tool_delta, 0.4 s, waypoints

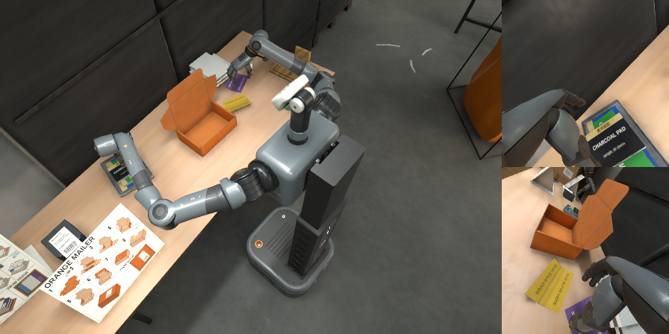R -96 1224 1255, -3 100 -1, -94 -3 -33, 64, tips 17 6 124, 27 87 125, 6 87 124, -16 87 121. L -626 1187 784, 0 100 0, 67 0 -74, 96, tips 17 19 118, 30 -110 122, 6 -113 122, -19 -113 118. Base. Camera 2237, -3 86 51, 100 4 0

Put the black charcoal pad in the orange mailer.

R524538557499488500504t500498500i500502500m500502500r500502500 L500500500t500500500i501497498m500500500r500501501 B500500500
